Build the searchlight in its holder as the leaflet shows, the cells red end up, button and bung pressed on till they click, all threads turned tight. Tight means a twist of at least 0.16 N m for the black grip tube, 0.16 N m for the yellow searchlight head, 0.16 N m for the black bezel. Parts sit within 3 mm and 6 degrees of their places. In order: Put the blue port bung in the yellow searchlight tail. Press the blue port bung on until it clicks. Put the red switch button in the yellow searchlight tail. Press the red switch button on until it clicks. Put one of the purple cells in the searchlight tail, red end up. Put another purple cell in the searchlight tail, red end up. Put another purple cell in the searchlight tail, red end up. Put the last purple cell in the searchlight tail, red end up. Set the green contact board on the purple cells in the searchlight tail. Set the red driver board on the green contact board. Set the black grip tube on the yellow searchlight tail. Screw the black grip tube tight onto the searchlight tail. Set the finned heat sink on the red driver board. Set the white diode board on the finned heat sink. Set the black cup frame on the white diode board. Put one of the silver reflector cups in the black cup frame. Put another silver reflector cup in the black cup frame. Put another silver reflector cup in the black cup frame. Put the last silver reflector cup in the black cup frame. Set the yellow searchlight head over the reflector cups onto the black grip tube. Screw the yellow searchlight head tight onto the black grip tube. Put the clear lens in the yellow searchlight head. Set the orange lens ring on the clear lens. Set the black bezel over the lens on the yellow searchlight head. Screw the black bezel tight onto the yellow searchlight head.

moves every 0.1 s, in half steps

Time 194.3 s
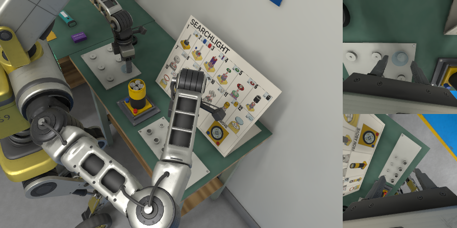C555 R518672351500600500484500401080e501629281 L466708448500600500540500409061e415634495

L498522499
L500516500
L500510500
L500506500
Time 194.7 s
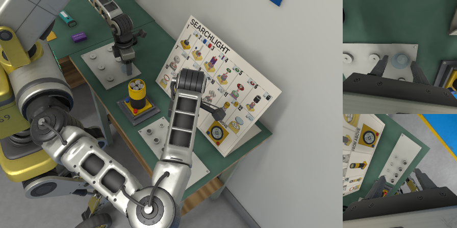C555 R518672351500600500484500401080e501629281 L466711448500600501540501409061e416636495

hold
hold
L500498500500500500483
hold
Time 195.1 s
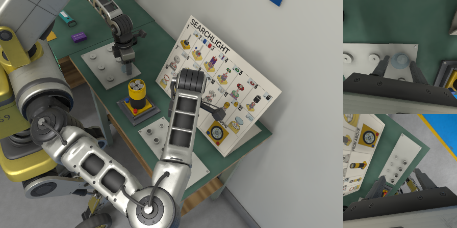C555 R518672351500600500484500401080e501629281 L466711448500600501540501409047e416636495

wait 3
L500500500500500500497
hold
L500500500500500500497
L500500500500500500497
L500498500500500500497
L500488500500500500497
L502474497500500500497
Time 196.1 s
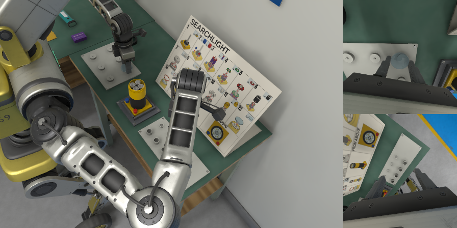C555 R518672351500600500484500401080e501629281 L466709448500600501541500409047e415635495

L505454487500498500497
L508436473500496500497
L516430451500494500500
L523434435499492502500
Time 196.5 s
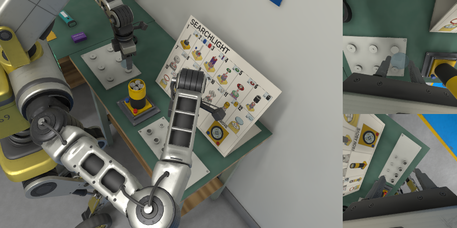C555 R518672351500600500484500401080e501629281 L469695440500600501544500410047e419630493

L526440425499490502500e563462462
L525442422500488500500e560460458
L524442424500488500500e556460453
L526440425498490499500
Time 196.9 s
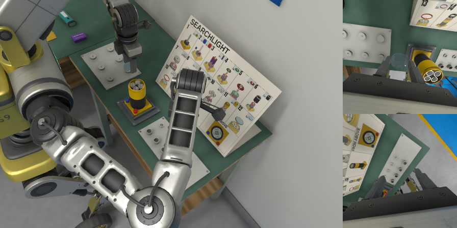C555 R518672351500600500484500401080e501629281 L474682424499600501551501414047e432621483

L527440423498490499500
L527444423500488500500
L525456427500490500500
L522474432500492500500
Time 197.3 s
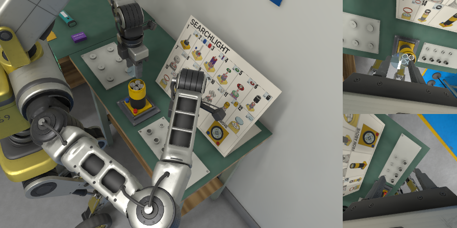C555 R518672350500600500484500401080e501629282 L479672409500600501557501418047e443614471

L515506453
L509532475
L505534491498500499497
L501522498498500499497
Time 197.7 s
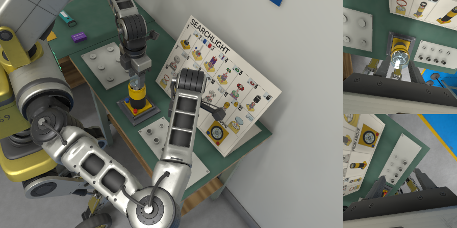C555 R518672351500600500484500401080e501629282 L482676402500600500559500419047e448616465

L500510500498500499497
L500502500500500500497
L500500500500500500497
L500500500500500500497
L499500502500500500497
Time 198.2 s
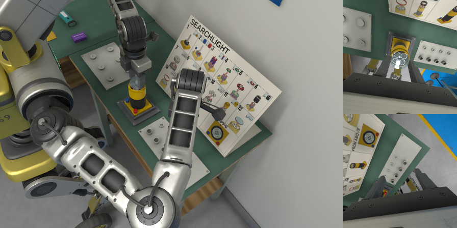C555 R518672351500600500484500401080e501629281 L482677402500600500559500419047e448617465

L499500502500500500497
L500500500500500500497
L500500500500500500497
L500500500500500500497
L500500500500500500497
L500500500500500500497
L498502499500500500497
L499506497501500498497
L501508498501500498497
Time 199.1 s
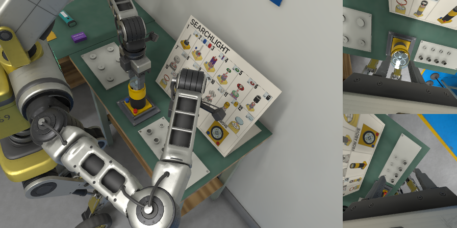C555 R518672351500600500484500401080e501629281 L481678402500600500559500419047e448617465

L500508500
L500510500500500500497
L500510500500500500497
L500506500500500500497
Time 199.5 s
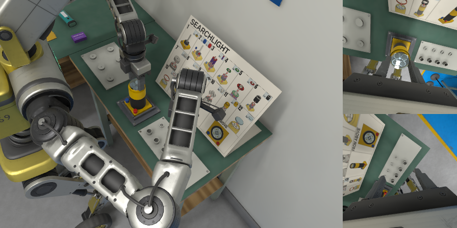C555 R518672351500600500484500401080e501629281 L482680402500600500559500419047e448618465

L500504500500500500497
L500504500500500500497
L500502500500500500497
L500500500500500500497
